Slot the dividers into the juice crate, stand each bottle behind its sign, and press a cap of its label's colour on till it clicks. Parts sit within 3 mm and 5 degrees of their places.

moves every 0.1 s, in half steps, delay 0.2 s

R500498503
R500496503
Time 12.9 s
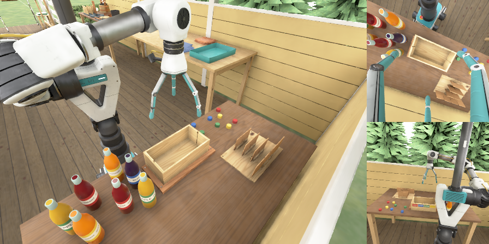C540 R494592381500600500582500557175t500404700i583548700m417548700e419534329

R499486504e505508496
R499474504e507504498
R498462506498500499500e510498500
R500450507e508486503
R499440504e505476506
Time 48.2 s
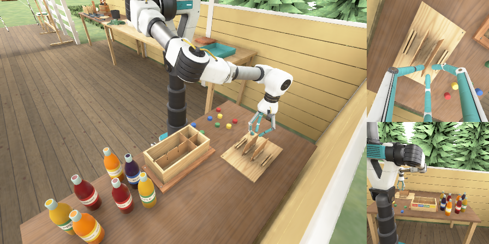C540 R596650407500600500433500574024t500482700i516509700m484509700e508556395

R500534500
R502532501
R500522503
hold
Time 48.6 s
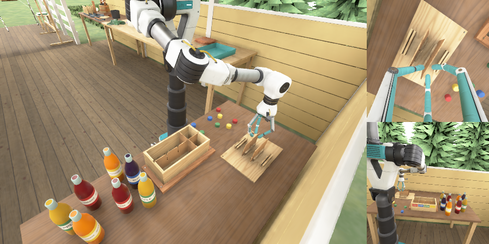C540 R596654407500600500433500574024t500482700i516509700m484509700e508558396

hold
hold
hold
Rt500506500i495497500m505497500
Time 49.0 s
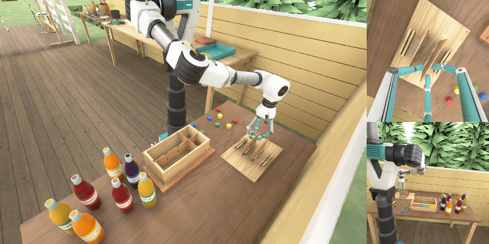C540 R596656407500600500433500574024t500482700i516509700m484509700e508559397

hold
Rt500506500i495497500m505497500
Rt500506500i495497500m505497500
Rt500506500i495497500m505497500
Rt500506500i495497500m505497500
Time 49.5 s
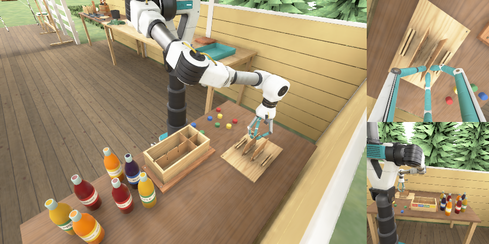C540 R596656407500600500433500574009t500490700i510506700m490506700e508559397

Rt500501499i495497499m500499499
Ri495496499
Rt500509496i493495496m509494496
Rt500520492i483489491m522487490
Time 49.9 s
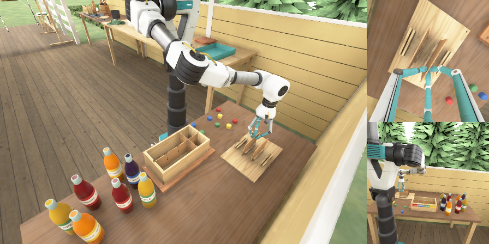C540 R596656407500600500433500574004t500491700i506504700m492505699e508559397

Rt500529487i472482483m532481483
Rt500529487i469480482m531480482
R500488503m530479483
R500468503i470479482
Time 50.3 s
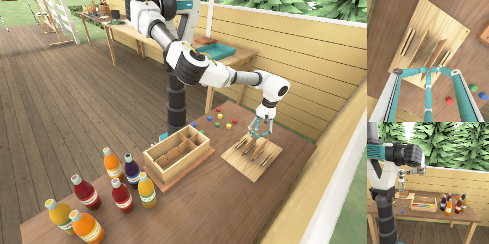C540 R596656407500600500433500574000t500494698i504504699m497504698e508559397

R494450501
R484442498
R463436493500506500500e465464460
R439426485500514500500
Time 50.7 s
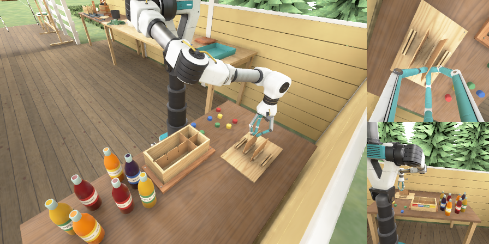C540 R596650407500600500433500574000t500494699i504504699m497504699e507556395

R415420480502528501500m529478483
R402416478502538501500
R398420477502544501500
R402424478500548500500i471478482m529478482
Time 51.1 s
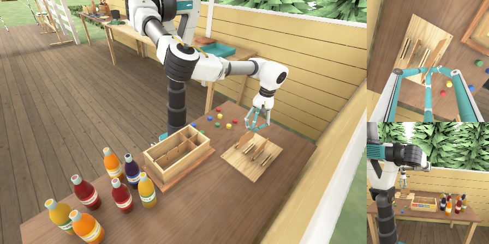C540 R584638404500600500443500582000t500494699i504504699m497504699e494550385

R408432480500550503500
R414438482500550503500
R419442482500550503500
R420448484500550503500m528477483
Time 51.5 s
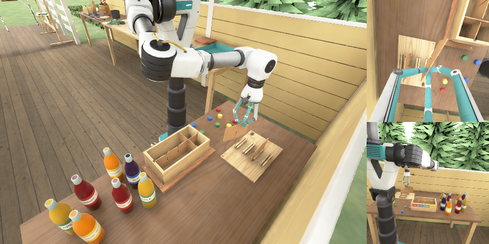C540 R568626400501600500468500595000t500494699i504504699m497504698e479546378

R421452482502550501500
R421456482502550501500e420478484
R423460483500550500500e421476486
R423462483499550502500
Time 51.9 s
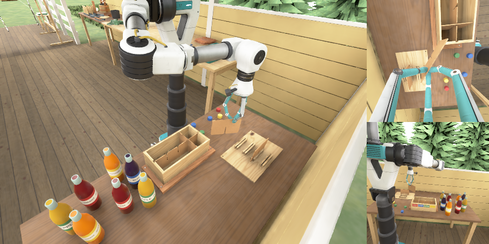C540 R555618396500600500496500600000t500494699i504504699m496504699e465542374

R423468483499550502500i471477482m528476483
R423472483500550503500
R421480482502548501500
R419488482502548501500
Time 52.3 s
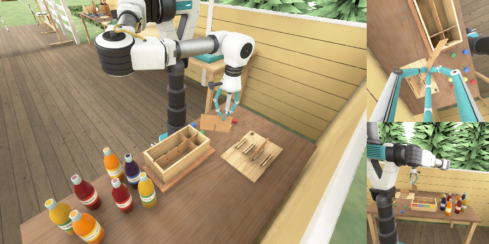C540 R542613393500600500525500597000t500494699i504503699m496503699e452539373

R416500483500550500500
R413512481499550502500
R407526479500550503500
R401542477500548503500
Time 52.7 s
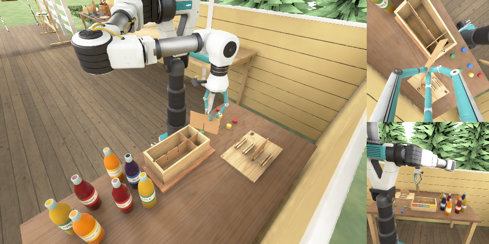C540 R528613389500600500551500586000t500494699i504503699m496503699e437539374

R395558478500544503500t500528488i472477482m527476483
R393570476499534502500
R408572480500522500500
R429564485
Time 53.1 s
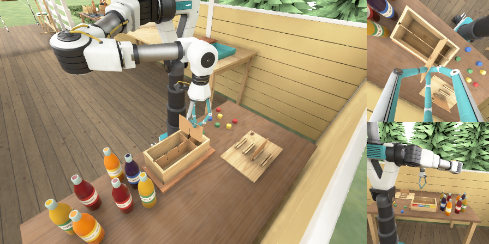C540 R511621385500600500571500571000t500493699i504503699m496503699e420542379

R456548492
R477526498
hold
hold
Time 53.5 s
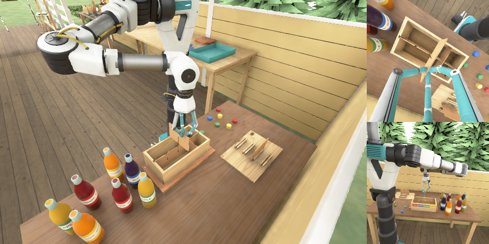C540 R501631382500600501574500567000t500493699i504503699m496503699e412543383

Ri473477482m526476483
hold
R502500504
R503504502e497496500
R504510501501502498500e500496500
R504516501
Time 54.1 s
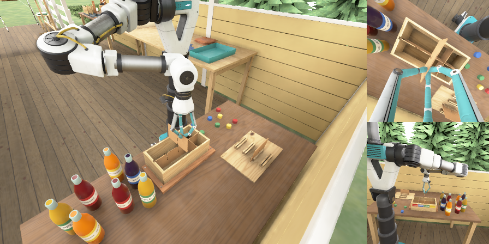C540 R501631383500600501574500567000t500493699i504503699m496503699e411543383

R503520502
R500524503
R500530503t500529487i474477482m525476483
R500540503
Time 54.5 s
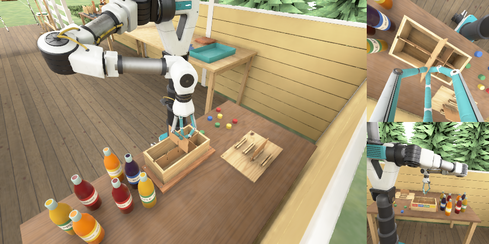C540 R502634382500600501575499567000t500493699i504503699m496503699e412544383

R500550503
R500562503
R499568504
R499568504
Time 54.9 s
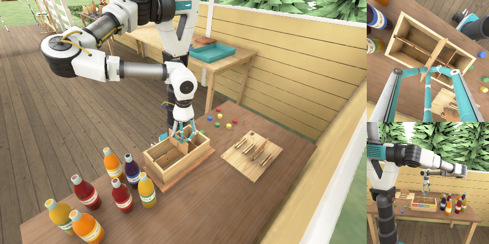C540 R502641382500600502575499566000t500493699i504503698m496503699e413547383

R500562503i475477483m524475484
R500550503
R500538503
R500524503
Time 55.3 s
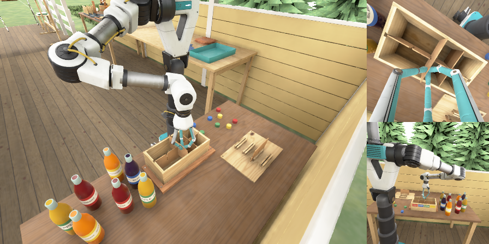C540 R502653383500600502575499567000t500493699i504503699m496503699e415552384

hold
hold
hold
Rt500515494i487488493m512487493
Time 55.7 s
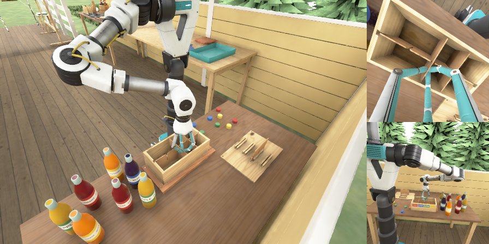C540 R502657383500600501575499567000t500493699i504503698m496503699e415554384

Rt500500501i500500501m501500500
Rt500499500i501500500m499500500
Rt500499500i501501500m499501500
Rt500499499i501500499m498500500
Rt500498499i502501499m498501499
Rt500492500i509504500m491504500
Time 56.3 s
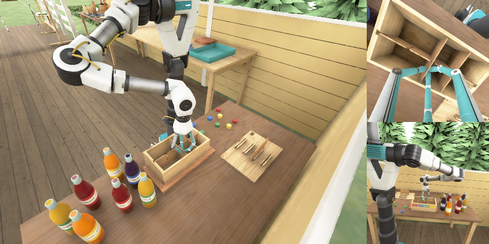C540 R502657383500600501575499567003t500490700i506504699m494504699e415554384

Rt500490500i510505500m490505500
Rt500494500i507504501
Rt500499500
R499486504i504502501
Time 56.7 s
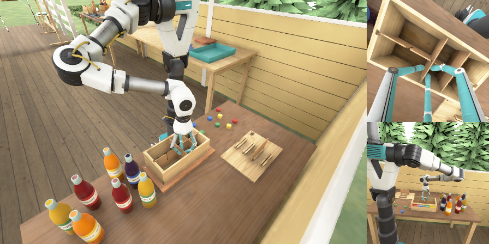C540 R502657382500600501575499567021t500481699i513507698m485508699e415554384

R499466504i505502501m499500501
R506450505i505502501
R519442504i501500500
R541436508500494500500i499500500e525478483
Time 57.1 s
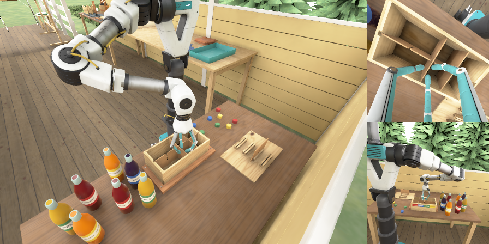C540 R502653383500600501575499567025t500481699i517510699m484509700e414552384

R568428512500484500500
R593420516500472500500
R606420518499462502500
R609426520499456502500
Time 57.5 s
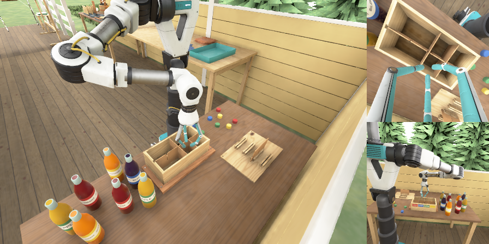C540 R511642384501600501570499572025t500481699i516510699m484509700e421549380

R606436518500452500500
R600446519500450500500
R594454517500450500500
R591462517498450499500e584482487
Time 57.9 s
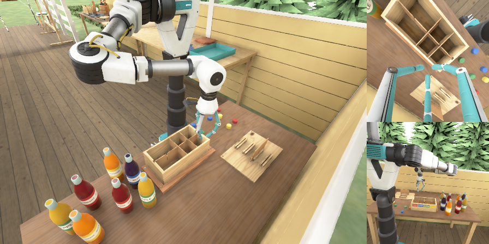C540 R528631387500600501549499587025t500481699i516510699m484509700e438547375

R589470518498450499500
R585476515498450499500
R585482515498450499500
R583490516500450500500
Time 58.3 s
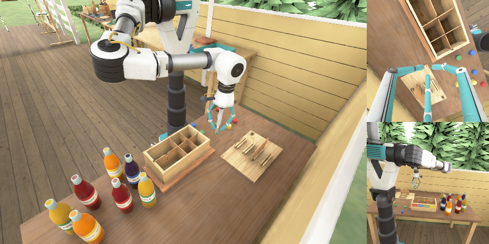C540 R543626389500600501522499598025t500481699i516510699m484509700e454545374

R584496517500450500500
R585504515498450499500
R585510515498450499500
R587518517498450499500
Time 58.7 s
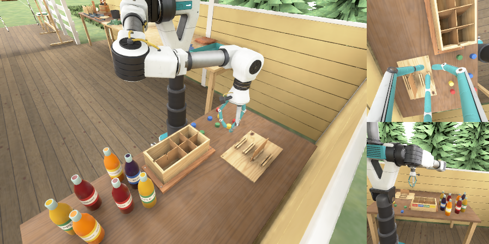C540 R557625391499600501493499600025t500481699i516510699m484509700e468544375

R587524517498450499500
R591532517500450497500
R596538518500450497500e591512535
R603548518498450499500e597514544
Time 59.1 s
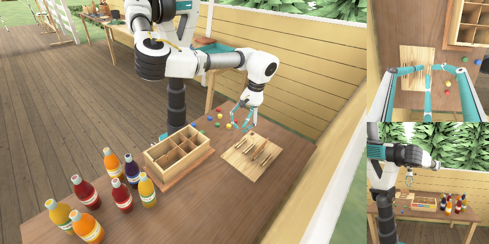C540 R572629393500600500465500594025t500481699i516510699m484509700e482546379

R610556519498450499500e606518555
R615564520498456499500
R615568520498466499500
R600566519498478499500
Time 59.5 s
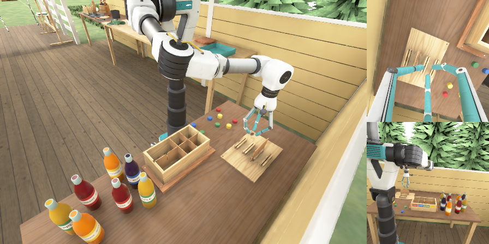C540 R589638396499600501440499580025t500481699i516510699m484509700e500549387

R577558517
R549542511
R525524506
hold
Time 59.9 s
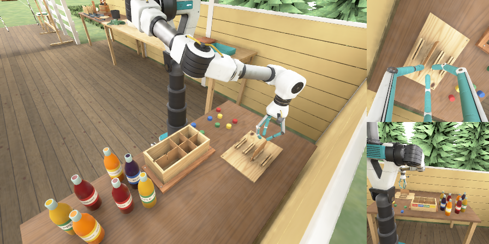C540 R603649398499600501433499574025t500481699i516510699m484509700e514554400

hold
hold
hold
R499512502
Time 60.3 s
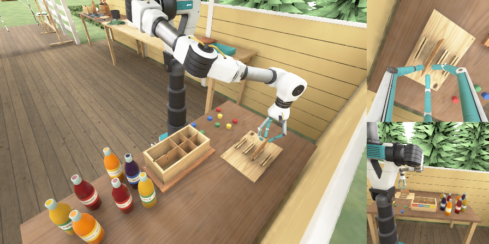C540 R605650398500600500433500574025t500481699i516510699m484509700e515555401

R498526499
R498534499
R502532501
R502520501
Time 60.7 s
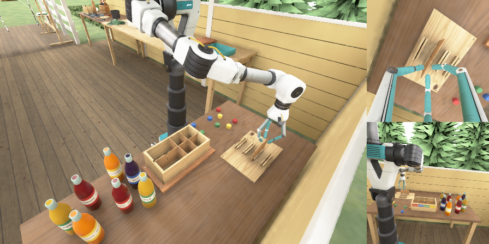C540 R605653398500600500433500574025t500481699i516510699m484509700e516556402

hold
hold
hold
hold
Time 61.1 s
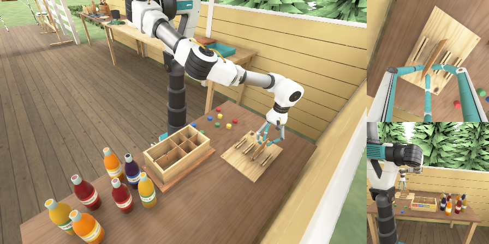C540 R605656398500600500433500574025t500481699i516510699m484509700e516558404

R499498504t500505500i496498500m505498500
hold
Rt500505500i496497500m505497500
Rt500505500i496497500m505497500
Rt500505500i496497500m505497500
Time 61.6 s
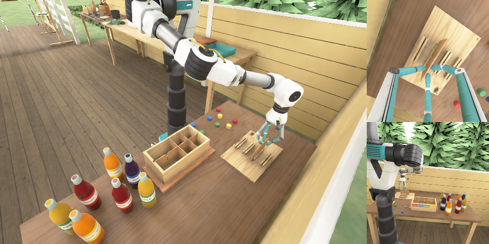C540 R605656398500600500433500574015t500486699i513508699m489507700e516558403

Rt500505500i496498500m505497500
Rt500505500i496498500m505497500
Rt500499500i496498500m501499500
Rt500499500i496497500
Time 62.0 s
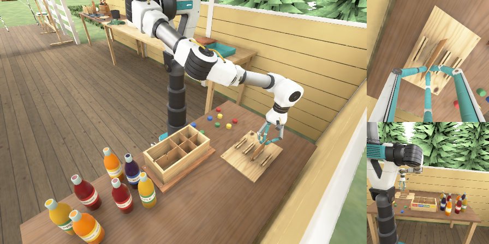C540 R605656398500600500433500574004t500491700i508505700m494505700e516558403

Ri495497500
Rt500507498i494496497m508495497
Rt500517493i482489490m521488490
Rt500526488i471483483m532482482
Rt500527487i469481481m534480480
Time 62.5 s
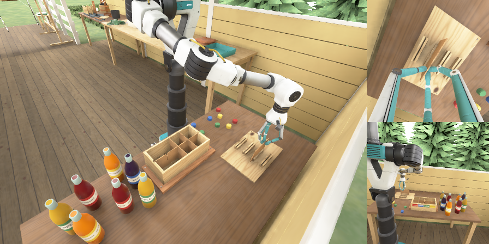C540 R605656398500600500433500574001t500491700i504503700m495503700e516558403

R500486503t500526488
R500466503
R494450501
R481446499e478470466
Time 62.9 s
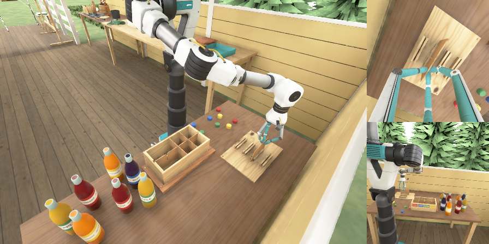C540 R605655398500600500433500574000t500494698i503503699m496503699e516557403

R458444494500504500500
R426442486500514500500
R401438479500526500500
R385438475500536500500
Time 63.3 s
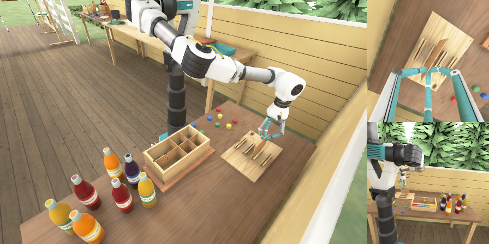C540 R601647397500600500434500575000t500494698i503503699m496503699e509552395

R379438476502544501500
R382442475502548501500e386472439
R385446478502550501500
R393448481502550501500
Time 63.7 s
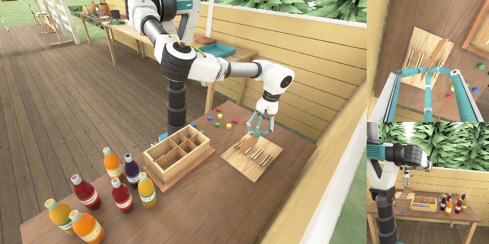C540 R585638393501600499448501585000t500494698i503503699m496503699e494550384

R397448482500550503500
R400448481500550503500
R403450481500550503500
R404450482502550501500
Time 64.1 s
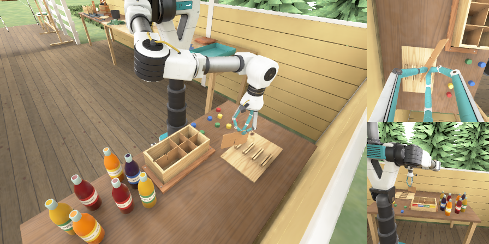C540 R564629388501600500477501597000t500494698i503503699m496503699e471545376

R405452480502550501500
R405456480502550501500
R405464480500550503500e404480496
R404476482500550503500e403480501
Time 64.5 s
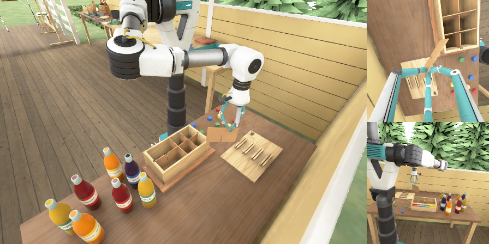C540 R548621385501600500506500600000t500494698i503503699m496503699e455542373

R403486481499550502500
R400496481500550500500
R395506480500550500500
R391514480502550501500
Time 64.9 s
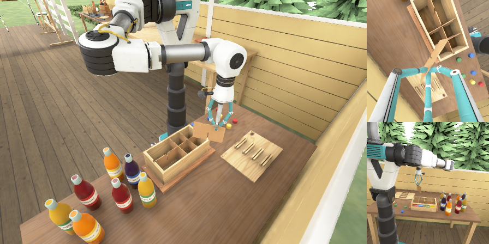C540 R532617381500600500534500594000t500494698i503503699m496503699e439539374

R385522478500550503500
R377530475500550503500
R375538475500544503500
R373544474499534502500
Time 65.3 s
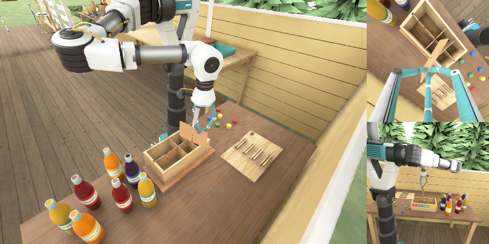C540 R514620377500600500559500580000t500494698i503503699m496503699e420539378

R388544477500522500500
R413542483
R444532491
R472518497499500502500
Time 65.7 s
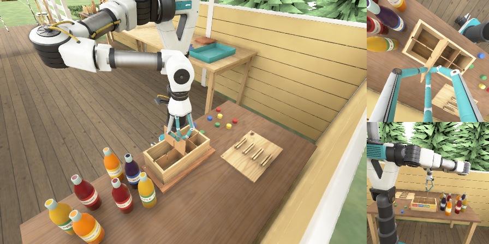C540 R494628372500600500573500568000t500494698i503503699m496503699e403539386

hold
R498500503
hold
hold
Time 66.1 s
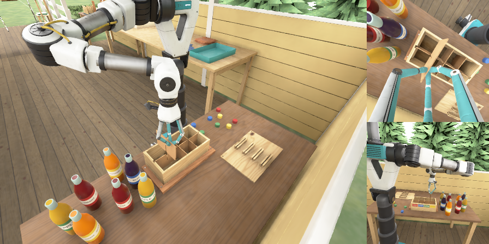C540 R489631371500600500574500567000t500494698i503503699m496503699e401539388

R502502501502500497500
R503504500504500495500
R501506498504502495500
R500508500
R500512503501500498500
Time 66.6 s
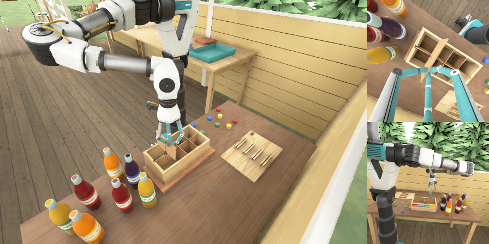C540 R489632371501600501574498567000t500494698i503503699m496503699e400539388

R500518503
R502524504
R500530503e500504500
R500540503e500506500
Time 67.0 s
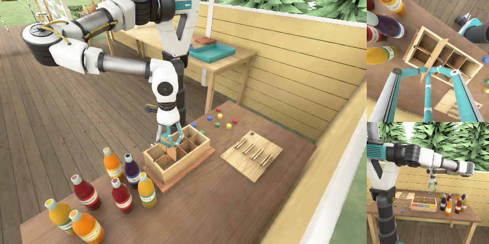C540 R489634371502600502574497567000t500494698i503503699m496503699e401540388

R500550503e506514499
R499560504e506516499
R500568503
R499568504
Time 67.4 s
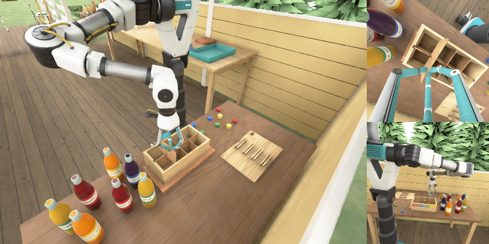C540 R489642371502600503574497567000t500494698i503503699m496503699e402542388

R500562503498500499500
R501550506
R500538503
R500524503
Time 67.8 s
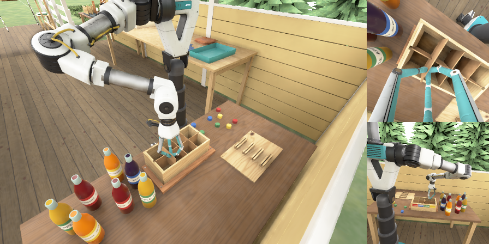C540 R489653371502600502574497567000t500494698i503503699m496503699e404546387

hold
hold
hold
Rt500513495i484490492m517489492
